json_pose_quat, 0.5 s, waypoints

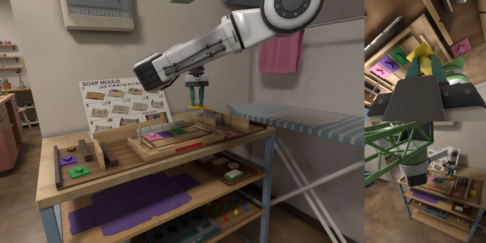R 785 -21 992, -3 2 -100, -31 -95 -1, 27. Base. Camera -27 427 1162, 88 -40 -26, -43 -90 -5
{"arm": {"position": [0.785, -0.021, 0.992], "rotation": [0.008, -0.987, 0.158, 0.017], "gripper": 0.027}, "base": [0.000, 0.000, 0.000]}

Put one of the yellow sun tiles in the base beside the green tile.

{"arm": {"position": [0.788, 0.022, 0.928], "rotation": [0.024, -0.977, 0.209, 0.035], "gripper": 0.013}}
